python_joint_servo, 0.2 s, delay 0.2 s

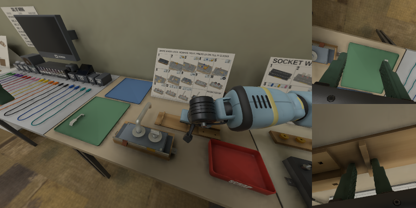R joints 128 40 -104 119 -121 86 -76, 536 -192 21, 47 -18 -86, 36 93 0, 26. L joints 160 58 -86 108 -58 115 -141, 402 298 305, 1 0 -100, 34 94 0, 56. Torso joints 328. Base. Camera 224 -5 417, 76 -4 -65, -5 -100 0
right.servo_j([2.237, 0.697, -1.814, 2.079, -2.108, 1.493, -1.327])
right.gripper.move(0.026)
left.servo_j([2.785, 1.004, -1.503, 1.886, -1.013, 2.012, -2.462])
left.gripper.move(0.056)
torso.move(0.328)
base.move(0.000, 0.000, 0.000)

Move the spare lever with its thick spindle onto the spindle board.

right.servo_j([2.298, 0.691, -1.757, 2.081, -2.007, 1.546, -1.359])
right.gripper.move(0.045)
